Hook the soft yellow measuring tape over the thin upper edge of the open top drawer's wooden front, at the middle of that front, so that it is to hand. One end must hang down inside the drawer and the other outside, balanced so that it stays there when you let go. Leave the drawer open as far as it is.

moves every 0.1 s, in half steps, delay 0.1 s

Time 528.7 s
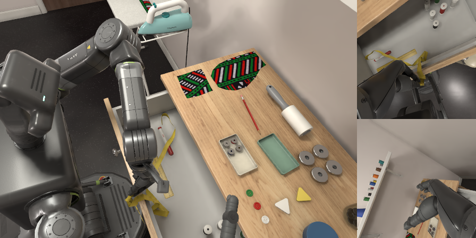C557 R532590263555498583579534449096t515488623i521606624m504606625r487607622l472604602e484651202 L473673298445573460439432460000t510456625i517446626m506454563r490457556l478458551e461609383

Lt506519501i499482500m500502506r500502504l501503504
Lt506528500i499472500m500501506r500502509l501502507
Lt504533499i499470499
Lt501520498i500484499m500500502r500501505
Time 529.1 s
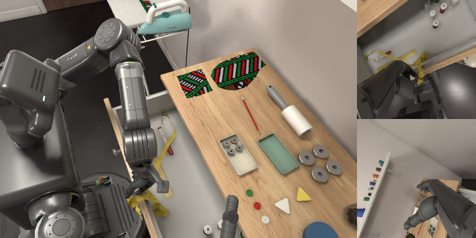C557 R532590263555498583579534449096t515488623i521606624m504606625r487607622l472604602e484651202 L473673298445573460439432460020t515477626i515428626m506456569r490459562l479461557e461609383

Lt500509499i500487500m500500505r500500502l500500502
Li499488500m500501505
Li499486500
Li499485500m500500501
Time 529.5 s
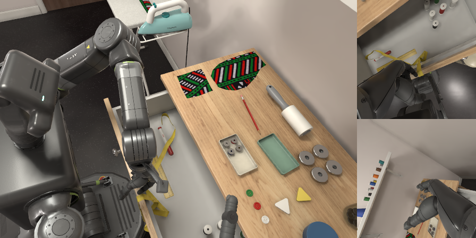C557 R532590263555498583579534449096t515488623i521606624m504606625r487607622l472604602e484651202 L473673298445573459439432460036t515491624i516423625m506457574r490460566l479461559e461609383

Li499484500
Li499482499
Li499481499
Li499480499
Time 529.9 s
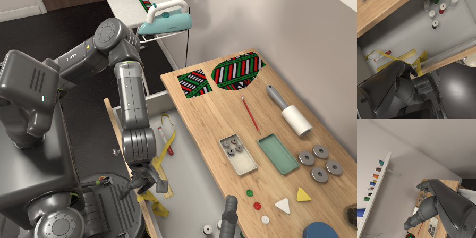C557 R532589263555498583579534449096t515488623i521606624m504606625r487607622l472604602e484651202 L473672298445573459439432460037t515491624i516422625m506456574r490459566l479461559e461608383

Li499479499
Li499478498
Li499478498
Li498477498
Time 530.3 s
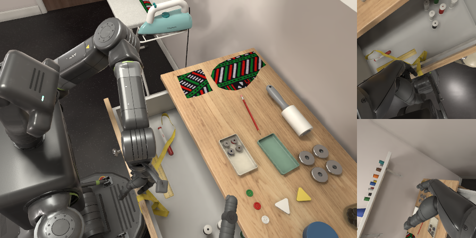C557 R532589263555498583579534449096t515488623i521606624m504606625r487607622l472604602e484651202 L473672298445573459439432460037t515491624i516421625m506456574r490459566l479461559e461608383

Li498476498
Li498475497
Li499475497
Li499474496
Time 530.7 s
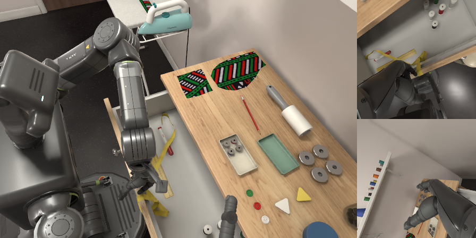C557 R532589263555498583579534449096t515488623i521606624m504606625r487607622l472604602e484651202 L472672298445573459439432460038t515491624i515420625m506456574r490459566l479461559e461608383

Li499473496
Li499473496
Li499472496
hold
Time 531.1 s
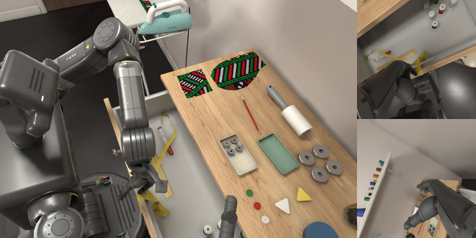C557 R532589263555498583579534449096t515488623i521606624m504606625r487607622l472604602e484651202 L472672298445573459439432460038t515491624i515419625m506456574r490459566l479461559e461608383

Li499471496
L503508505i499471495
L504504507i499470495
L505500509500500500500
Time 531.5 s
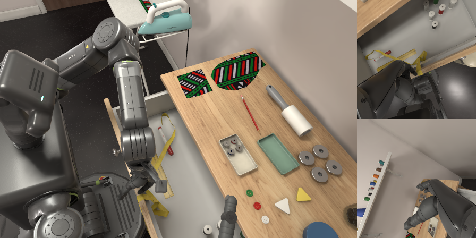C557 R532589263555498583579534449096t515488623i521606624m504606625r487607622l472604602e484651202 L472672297445573459439432460039t515491624i515418625m506456574r490459566l479461559e461608383

L506492511498502501500
L507480512496502500500
L508462514491504500500i499490497
L510436522486506496500i501518504
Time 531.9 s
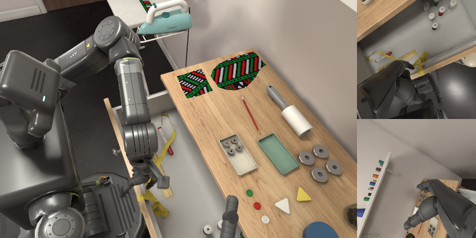C557 R532590263555498583579534449096t515488623i521606624m504606625r487607622l472604602e484651202 L474669299445572458438431462053t515491624i514390621m506456574r490459566l479461559e461608385

L512420534482508492500i501523504
L514412547476512486500i501519503
L517412559474516482500e469498576
L516422567474520478500e465504581
